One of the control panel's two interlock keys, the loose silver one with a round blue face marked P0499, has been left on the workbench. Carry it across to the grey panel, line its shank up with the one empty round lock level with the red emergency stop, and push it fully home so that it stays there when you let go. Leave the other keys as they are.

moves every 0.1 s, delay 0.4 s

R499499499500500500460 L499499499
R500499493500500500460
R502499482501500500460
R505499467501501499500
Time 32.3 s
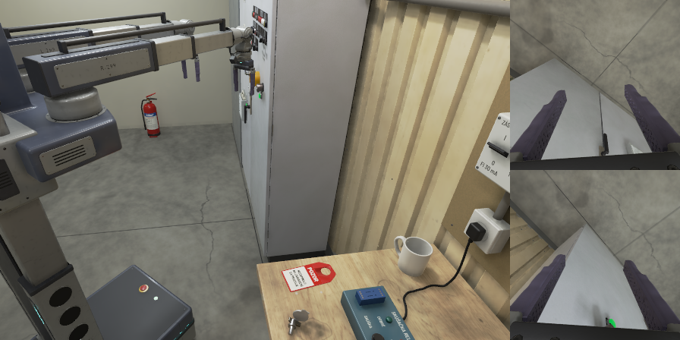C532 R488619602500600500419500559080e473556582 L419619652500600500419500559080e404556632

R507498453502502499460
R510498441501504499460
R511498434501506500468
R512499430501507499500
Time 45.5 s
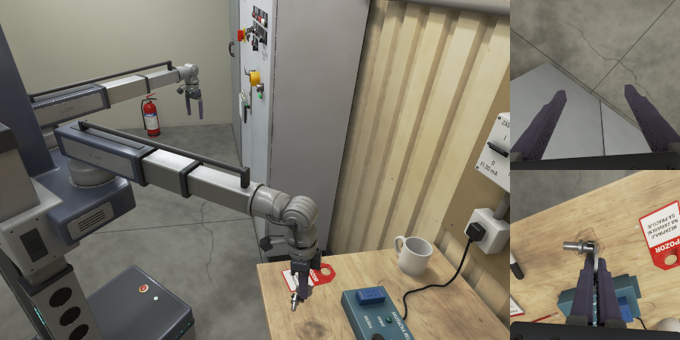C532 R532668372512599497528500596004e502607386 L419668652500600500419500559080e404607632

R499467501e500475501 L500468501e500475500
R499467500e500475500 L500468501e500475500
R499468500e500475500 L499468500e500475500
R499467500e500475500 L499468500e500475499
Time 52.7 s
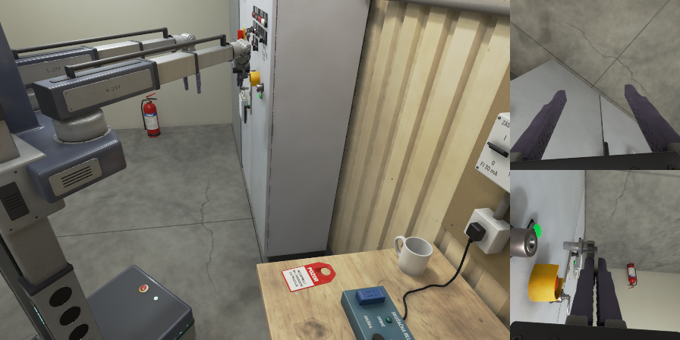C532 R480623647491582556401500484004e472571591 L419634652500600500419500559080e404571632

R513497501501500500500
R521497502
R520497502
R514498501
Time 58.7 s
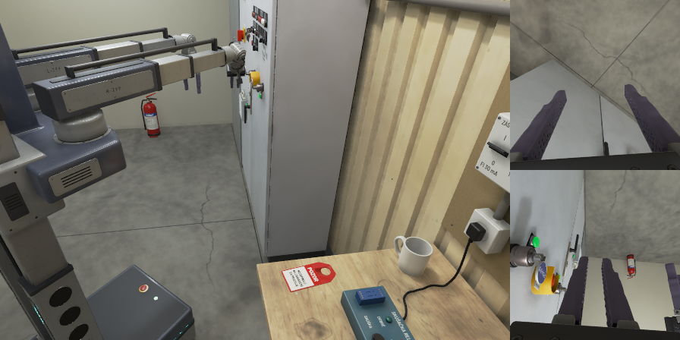C532 R475620628491577563401501485019e466571569 L419634652500600500419500559080e404571632

hold
hold
hold
hold
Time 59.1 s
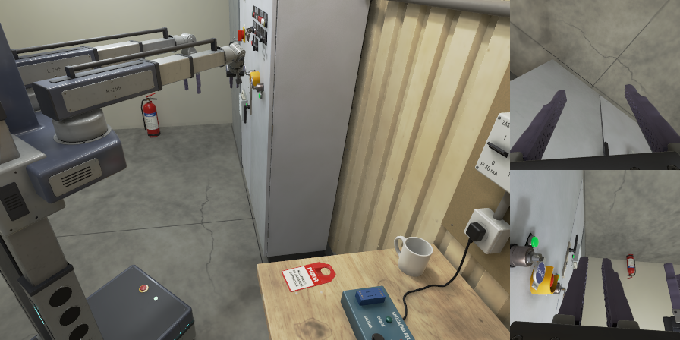C532 R475620628491577563401501485019e465571568 L419634652500600500419500559080e404571632

hold
hold
hold
hold
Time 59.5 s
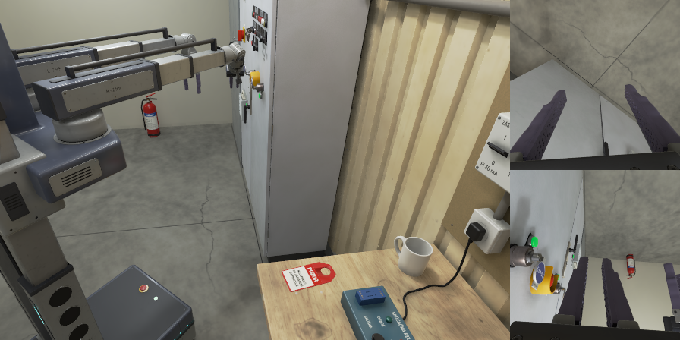C532 R475620628491577563401500485019e465571568 L419634652500600500419500559080e404571632

hold
hold
hold
hold
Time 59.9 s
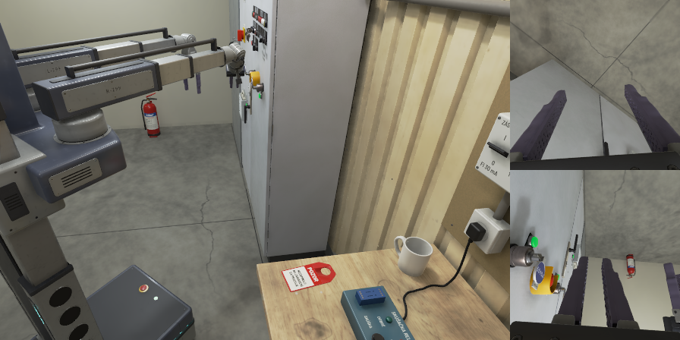C532 R475620628491577563401500485019e465571568 L419634652500600500419500559080e404571632

hold
hold
hold
hold
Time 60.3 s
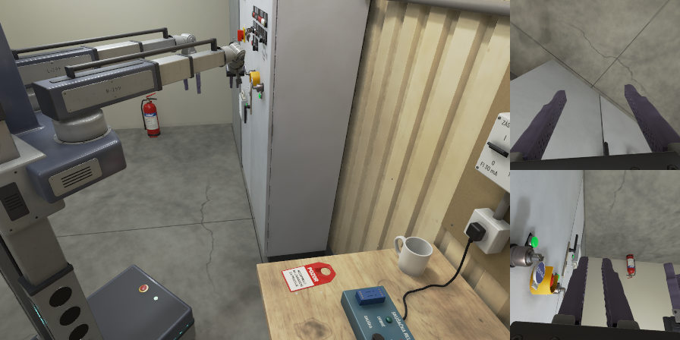C532 R475620628491577563401500485019e465571568 L419634652500600500419500559080e404571632

done
